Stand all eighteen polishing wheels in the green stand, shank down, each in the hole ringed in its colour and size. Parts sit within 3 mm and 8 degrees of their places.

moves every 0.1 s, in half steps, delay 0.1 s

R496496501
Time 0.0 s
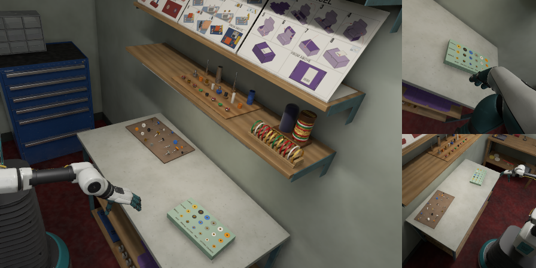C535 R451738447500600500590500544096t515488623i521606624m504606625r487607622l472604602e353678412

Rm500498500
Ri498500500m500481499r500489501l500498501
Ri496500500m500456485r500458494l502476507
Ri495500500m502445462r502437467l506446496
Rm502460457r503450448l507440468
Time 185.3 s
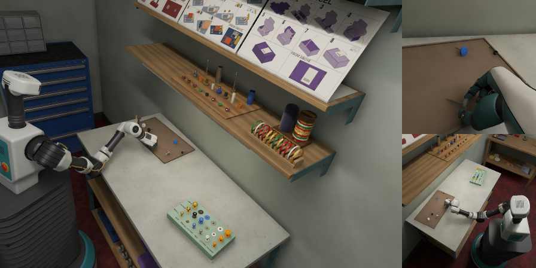C535 R460794629502591542600500495008t515530625i516563626m506543574r490541566l479539560e386784554

Rt500507498i500493498m501500497r500500497l501500497
R498484498t501508498i501494498
R501462494500500498500i501494498m500500497r500500497l501500497
R513438473493498497500m500500497r500500497l500500498
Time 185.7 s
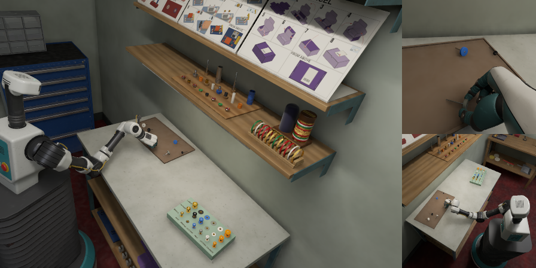C535 R460791629502591542600500495007t515531624i516561625m507544571r491541563l479539557e386783554

R531426439483496497500m500500497l500500498
R547430409477496498500t500506499m500500497r499500497l500500498
R558438392473494497500
R561452386471494498500m500500497r500501498l500501498
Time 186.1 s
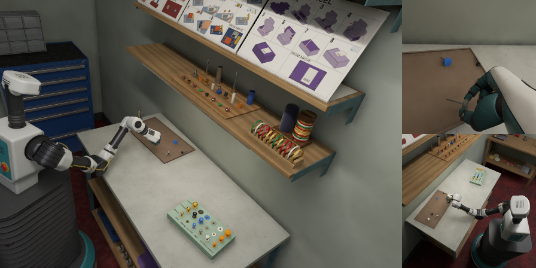C535 R468779613503595530600498498006t515531624i516561625m507544568r490540559l479539554e397780552

R561458386471494498500
R561464386471494496500
R562468383469494496500
R562472383469494496500
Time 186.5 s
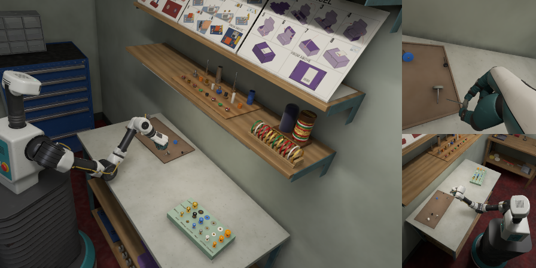C535 R481773590504599511600496503006t515531624i516561625m507544566r490541558l479540553e411778541

R562474381469496496500m500501499r499501499l500501499
R562478383471496496500
R562480383471494496500
R562482383469494498500
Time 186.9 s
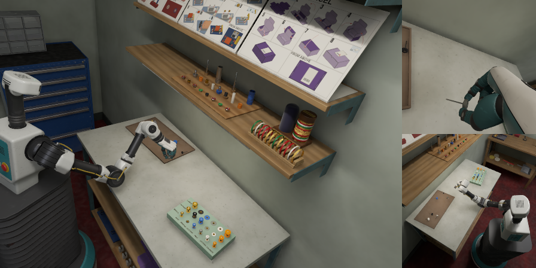C535 R492769569506600493600494507006t515531624i516561625m507545565r490542557l478541552e420775530

R562484383469494496500
R562486381469494496500
R562490381471494496500
R562490381471496496500
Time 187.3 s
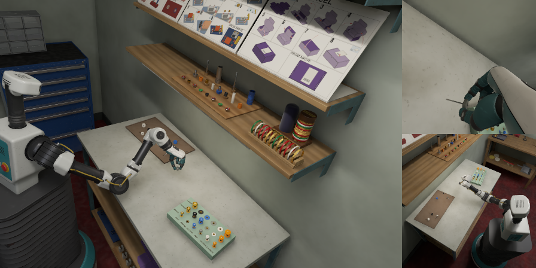C535 R507767542509595470599495513006t515531624i516561625m507545565r490542557l478541552e431768509

R562494383471496496500
R562496383471494496500
R562498381471494496500
R560500382471494496500
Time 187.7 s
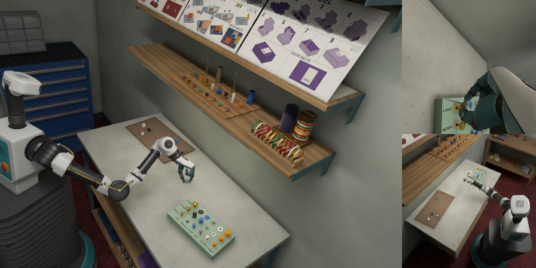C535 R520767519512587452598496518006t515531624i516561625m507545565r490542557l478541552e435761491

R561504379471494496500
R560508382471494496500
R560512382471494496500
R560520384471494496500
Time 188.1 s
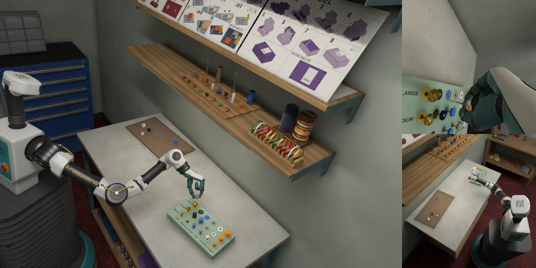C535 R533768495516575436598498522006t515531624i516561625m507545565r490542557l478541552e436754479

R561530386471494496500
R550538404474494495500
R532544434483496497500t502506499
R514536467491498498500
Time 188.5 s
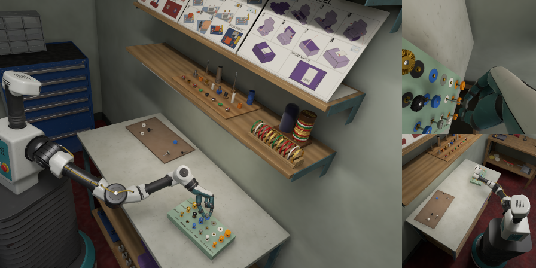C535 R543775475519564425597500525006t515531624i516561625m507545565r490542557l478541552e436754478

R502518487
hold
hold
hold
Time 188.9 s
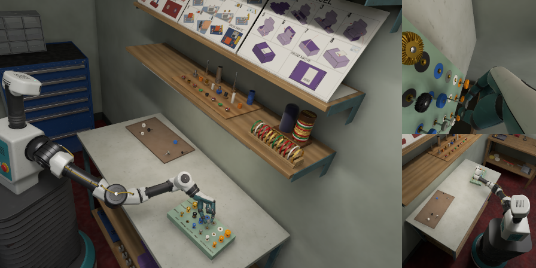C535 R544778474520562424597500526006t517532624i516561625m507545565r490542557l478541552e435755479

hold
R496500499498500502500t500506498
R497504496
R497506496498500502500
R497504496
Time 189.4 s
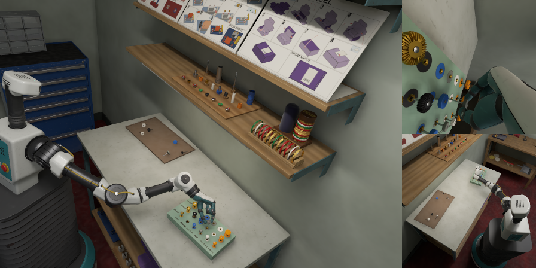C535 R544779473519562424597502526006t516532624i516561625m507545565r490542557l478541552e435756481

R496502499
R493502497
R493502497
R495502497
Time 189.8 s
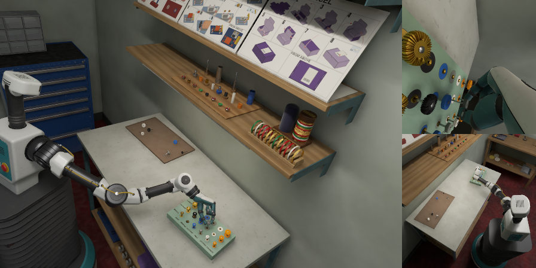C535 R544780473519562424597502526006t516532624i516561625m507545565r490542557l478541552e435756481

R496506499
R496508499
R494508499
R496506499
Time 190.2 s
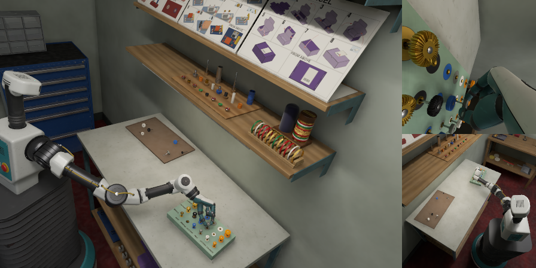C535 R545782473519562424597502526006t516532624i516561625m507545565r490542557l478541552e435757482

R496506499
R496508499t499505499
R494508499
hold
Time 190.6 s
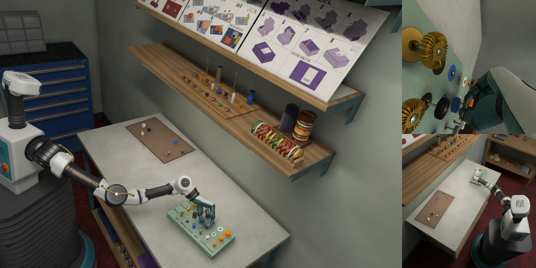C535 R545785473519562424597502526006t515532624i516561625m507545565r490542557l478541552e435758482

hold
hold
R496496499
hold
Rt500503499i500498499
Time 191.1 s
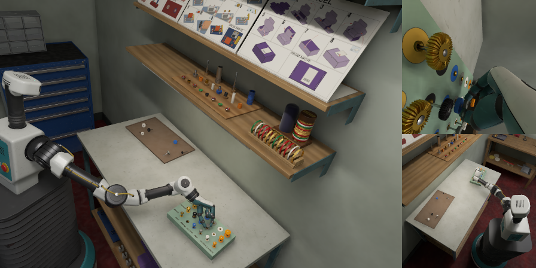C535 R545785473519562424597502526006t515531624i516561625m507545565r490542557l478541552e435758482

R496494499t500499500i500501500
R496492499t500497500i500502500
Rt500496500i500504500
R492480502t500494500i499507500m500500502r500500502l500500502
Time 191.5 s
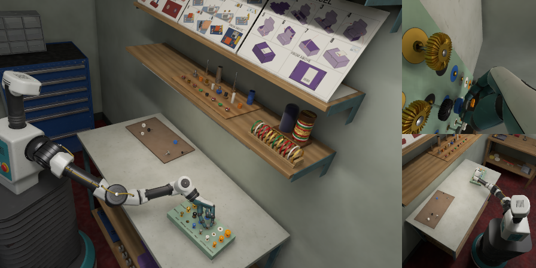C535 R545785473519562424597502526009t515530624i516562625m507545565r490542557l478541552e435758483

R489462508502498502500m500501504r500498503l500500503
R475454536509496504500m500499506r500498506l500500503
R454460575518494511500m500500504l501498505
R435476605526494515500r500500504l501498503
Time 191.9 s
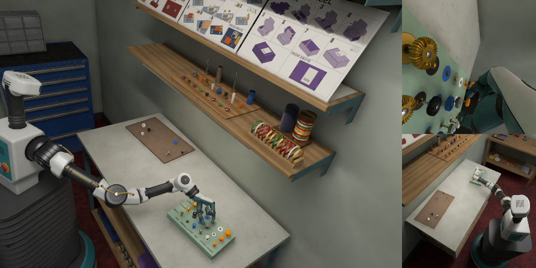C535 R542780478519565427596503528018t515524624i515569625m507544570r490540562l478541555e435755478

R428482619528492517500m499500502l501499503
R428488621528492517500r500500502
R429490622530492516500m500500502
R429492622530494518500m500500502
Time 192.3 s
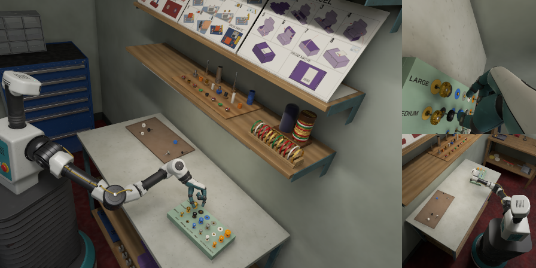C535 R529778502515579440594507534018t515524624i515569625m506544572r490540566l479539559e435756478

R428494621530494518500
R429494622530492518500
R430494620530492516500m500500501
R431496622530492516500
